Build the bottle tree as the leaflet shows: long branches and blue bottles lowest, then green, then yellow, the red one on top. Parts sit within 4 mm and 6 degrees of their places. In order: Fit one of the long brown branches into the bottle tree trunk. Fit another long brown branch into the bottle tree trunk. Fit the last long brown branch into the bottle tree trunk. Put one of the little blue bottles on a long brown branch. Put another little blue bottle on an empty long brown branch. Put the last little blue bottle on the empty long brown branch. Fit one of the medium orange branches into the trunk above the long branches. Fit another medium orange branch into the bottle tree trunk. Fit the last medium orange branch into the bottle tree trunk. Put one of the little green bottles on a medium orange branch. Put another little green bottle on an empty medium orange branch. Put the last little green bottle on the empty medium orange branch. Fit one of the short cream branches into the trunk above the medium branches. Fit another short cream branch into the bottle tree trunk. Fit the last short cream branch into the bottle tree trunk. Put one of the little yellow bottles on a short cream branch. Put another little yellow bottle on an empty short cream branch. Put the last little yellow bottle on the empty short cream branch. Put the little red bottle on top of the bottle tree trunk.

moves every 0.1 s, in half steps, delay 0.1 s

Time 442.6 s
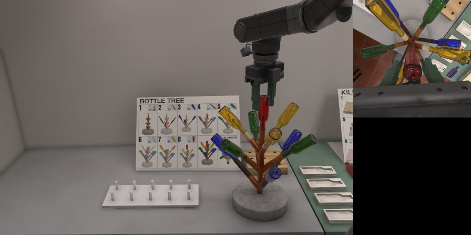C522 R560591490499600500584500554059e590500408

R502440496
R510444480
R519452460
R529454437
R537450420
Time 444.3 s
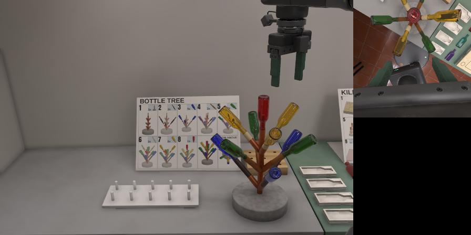C522 R570568469499600500584501554080e605498384

hold
hold
hold
hold
hold
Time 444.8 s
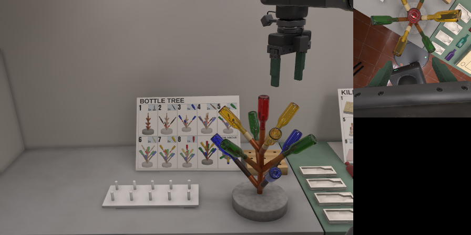C522 R570568469499600500584501554080e605498385

hold
hold
hold
hold
hold
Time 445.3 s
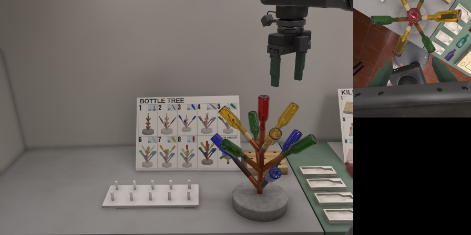C522 R570568469499600500584501554080e605498385

done
